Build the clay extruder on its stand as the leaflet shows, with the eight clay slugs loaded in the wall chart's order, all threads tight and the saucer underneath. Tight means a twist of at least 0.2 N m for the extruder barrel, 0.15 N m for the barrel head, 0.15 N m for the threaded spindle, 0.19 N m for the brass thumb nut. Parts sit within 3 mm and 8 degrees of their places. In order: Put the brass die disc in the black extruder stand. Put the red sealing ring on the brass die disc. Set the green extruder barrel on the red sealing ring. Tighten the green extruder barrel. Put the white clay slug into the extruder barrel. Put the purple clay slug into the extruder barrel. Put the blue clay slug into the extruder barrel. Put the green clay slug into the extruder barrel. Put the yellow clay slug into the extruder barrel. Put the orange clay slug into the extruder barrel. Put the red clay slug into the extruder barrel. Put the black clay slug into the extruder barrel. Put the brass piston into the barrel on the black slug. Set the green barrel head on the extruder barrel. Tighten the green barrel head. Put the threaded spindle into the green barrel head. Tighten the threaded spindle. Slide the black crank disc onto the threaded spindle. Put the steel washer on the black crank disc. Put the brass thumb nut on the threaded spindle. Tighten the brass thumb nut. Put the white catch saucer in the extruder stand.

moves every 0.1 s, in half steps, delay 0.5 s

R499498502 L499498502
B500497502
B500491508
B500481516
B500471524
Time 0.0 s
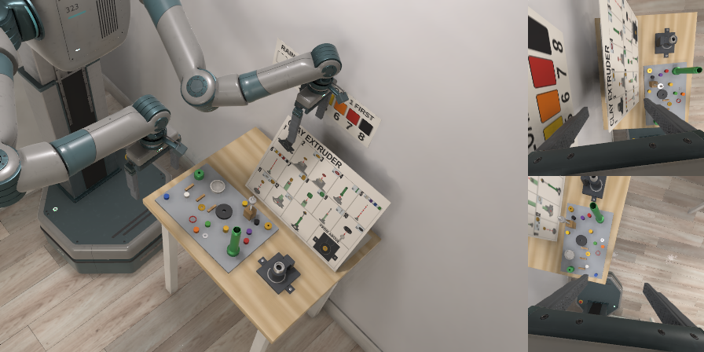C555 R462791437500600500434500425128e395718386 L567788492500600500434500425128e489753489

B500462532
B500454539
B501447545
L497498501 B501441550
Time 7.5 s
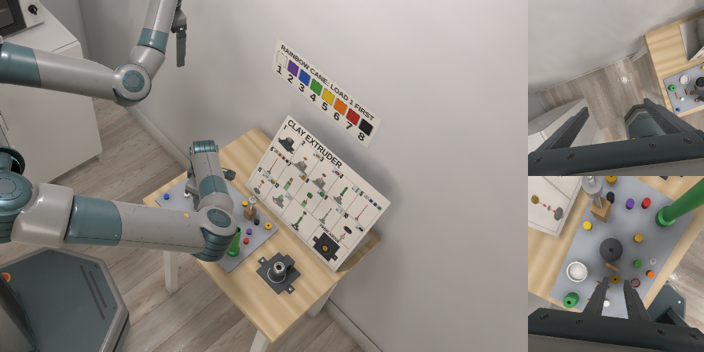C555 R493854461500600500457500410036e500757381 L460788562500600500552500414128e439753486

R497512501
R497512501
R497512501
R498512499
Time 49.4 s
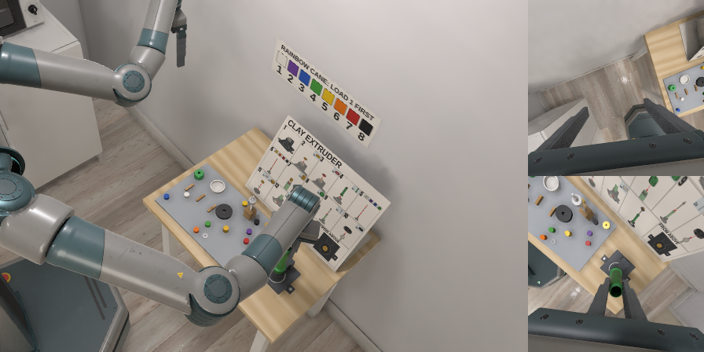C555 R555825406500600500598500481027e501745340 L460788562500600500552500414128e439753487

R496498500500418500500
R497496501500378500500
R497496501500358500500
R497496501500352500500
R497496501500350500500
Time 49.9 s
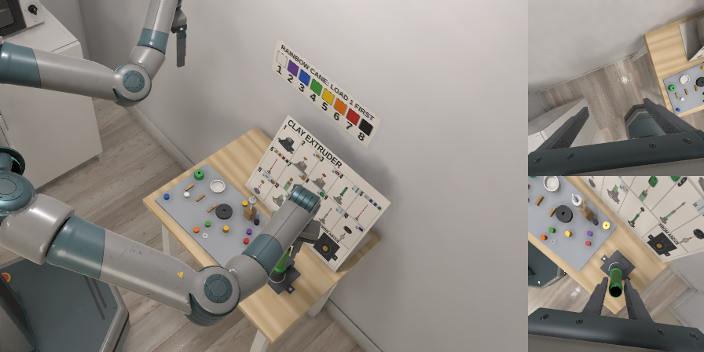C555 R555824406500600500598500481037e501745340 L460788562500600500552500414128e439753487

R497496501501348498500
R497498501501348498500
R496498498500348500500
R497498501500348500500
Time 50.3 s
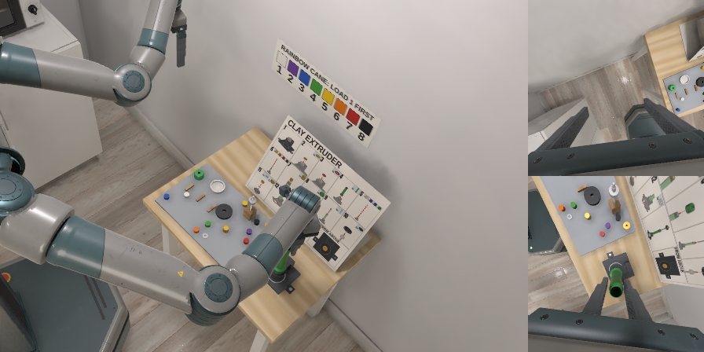C555 R555824406500600500591500542037e501744340 L460788562500600500552500414128e439753487

R497496501500348500500e506486510
R497496501500348500500
R497496501500348500500
R496496500500348500500
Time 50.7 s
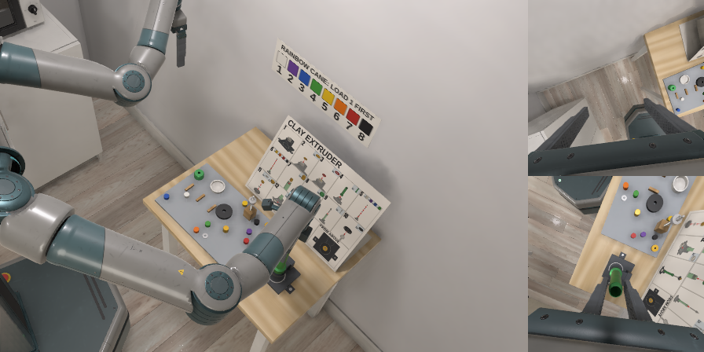C555 R555825406500600500530500595037e502743340 L460788562500600500552500414128e439753487

R497496501500348500500
R498496499500348500500
R498498499500348500500
R497498501500348500500
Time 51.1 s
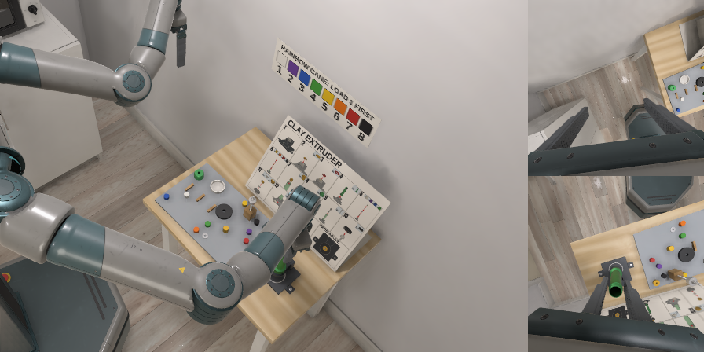C555 R555824406500600500450500586037e502741340 L460788562500600500552500414128e439753487

R497498501500348500500
R497498501500348500500
R496496500500350500500
R496496500500350500500
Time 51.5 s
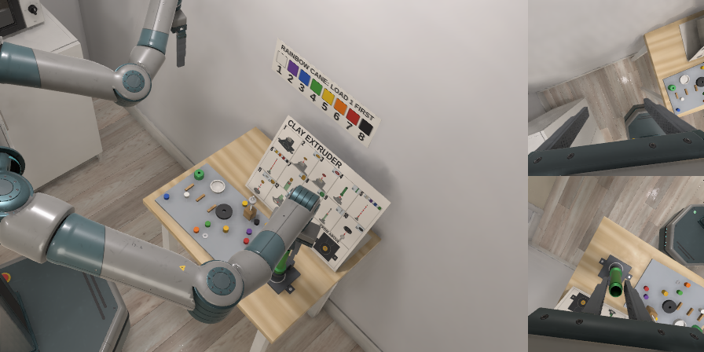C555 R555824406500600500402500521037e503740340 L460788562500600500552500414128e439753487

R497496501500348500500
R497496501500348500500
R497496501500348500500
R497498501500378500500e505492512
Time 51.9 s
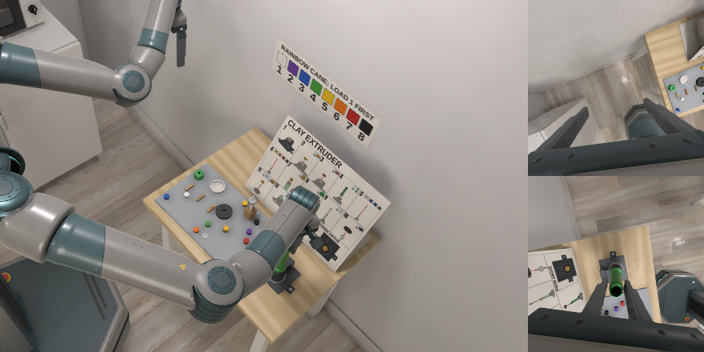C555 R555825406500600500413500450037e503739340 L460788562500600500552500414128e439753487

R498498499498422499485
hold
hold
hold
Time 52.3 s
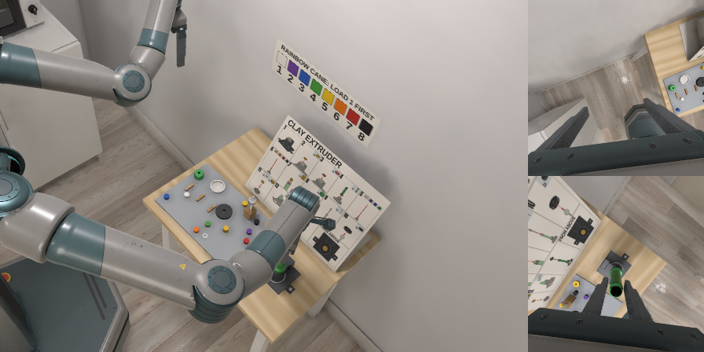C555 R555824406500600500478500403037e503738340 L460788562500600500552500414128e439753487

R496496500500500500494
R496496500500528500500
R496496500500574500500
R496496500500614500500
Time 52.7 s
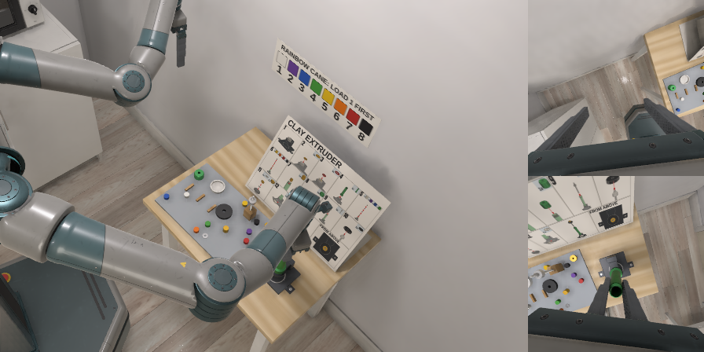C555 R555825406500600500531500405027e503737340 L460788562500600500552500414128e439753487

R497496501500638500500
R497496501500648500500
R497496501500652500500
R497496501500652500500
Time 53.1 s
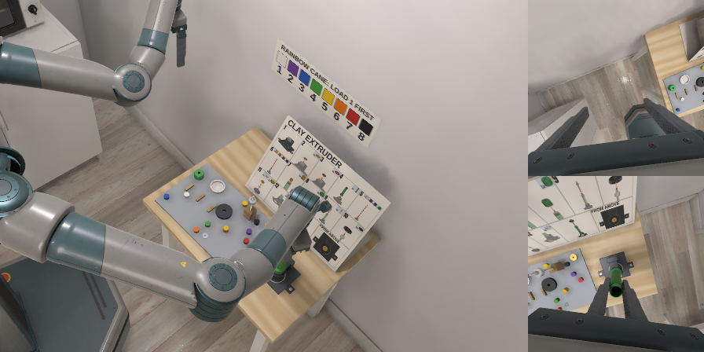C555 R555825406500600500526500403027e503737340 L460788562500600500552500414128e439753487

R497496501500652500500
R497496501500652500500
R497496501500652500500
R497496501500652500500e499504506
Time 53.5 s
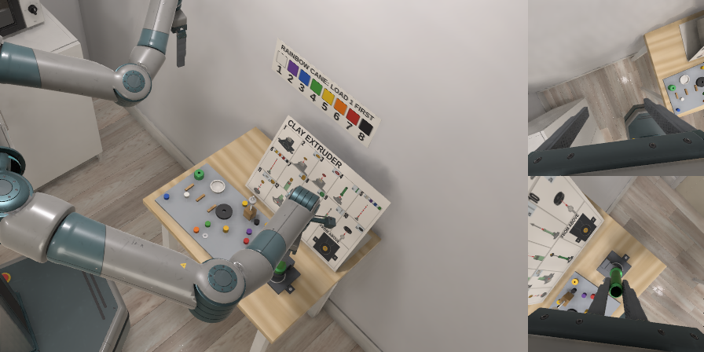C555 R555825406500600500454500411027e503738340 L460788562500600500552500414128e439753487

R497496501500652500500
R497496501500652500500
R497496501501652498500
R497496501501652498500
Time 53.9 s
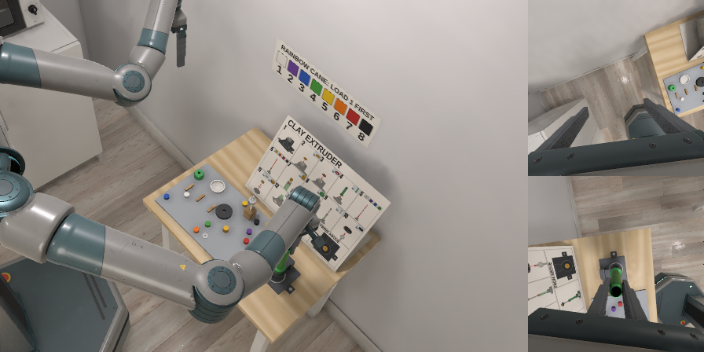C555 R555825406500600500407500464027e503739340 L460788562500600500552500414128e439753487

R497496501501652498500
R497496501500652500500
R497496501500652500500
R497496501500652500500
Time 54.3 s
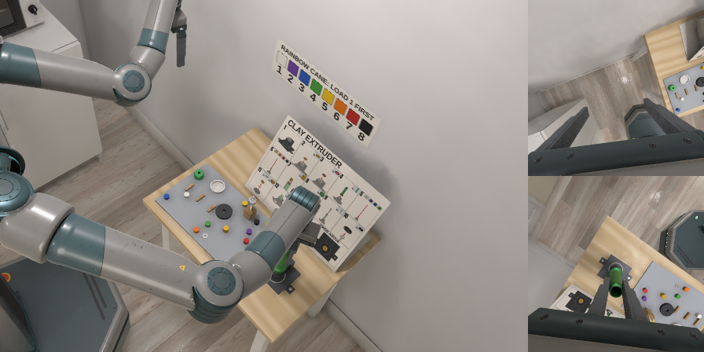C555 R555825406500600500416500554027e502740340 L460788562500600500552500414128e439753487

R497496501500652500500
R497496501500652500500e502506510
R497496501500652500500
R497496501500652500500
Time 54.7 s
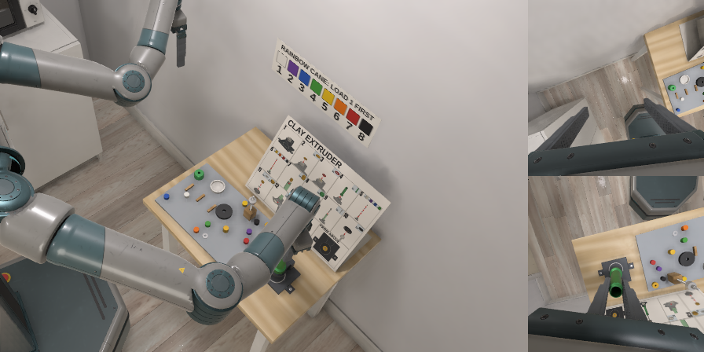C555 R555825406500600500473500596027e502742340 L460788562500600500552500414128e439753487

R497496501500652500500
R497496501500652500500
R497496501500630500500
R497496501500588500500
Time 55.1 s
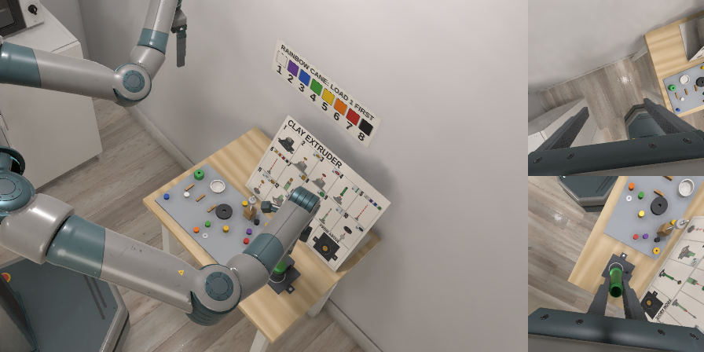C555 R555825406500600500561500579027e502743340 L460788562500600500552500414128e439753487

hold
hold
hold
hold
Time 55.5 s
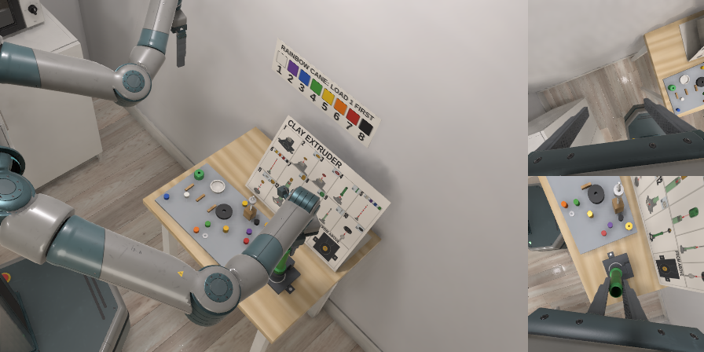C555 R555825406500600500600500509027e501745340 L460788562500600500552500414128e439753487

R496496500500500500510
hold
hold
hold
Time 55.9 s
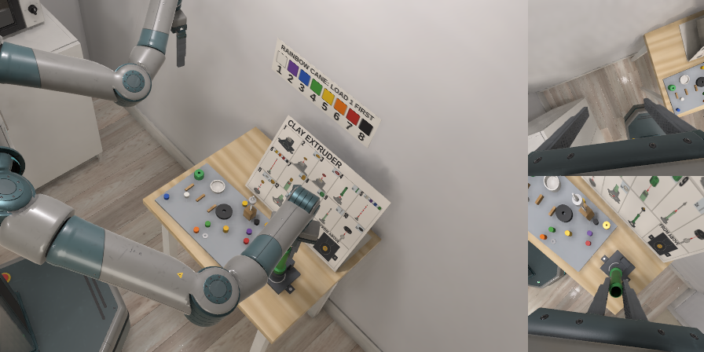C555 R555825406500600500598500481027e501746340 L460788562500600500552500414128e439753487

R498498499500494500500
R498498499500458500500
R497498501498414499500
R497496501498376499500
